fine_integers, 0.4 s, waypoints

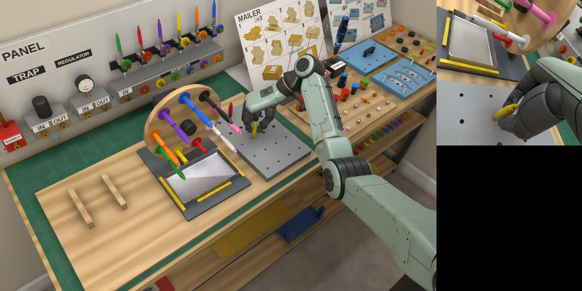R 54 -696 878, 6 -3 -100, 93 -35 7, 0, tips 19 42 148, 21 70 150, 8 53 86, -14 48 76. Base. Camera 517 27 1732, -28 -61 -74, -92 39 3
5408,-69647,87754,25361,17522,536,34,1876,4176,14844,2142,6983,15006,806,5256,8584,-1362,4832,7625,0,0,0

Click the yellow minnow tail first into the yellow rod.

6083,-67732,90765,23810,17869,-1377,0,2054,4787,14738,2190,6373,14910,810,5269,7935,-1362,4936,7101,9,0,-4
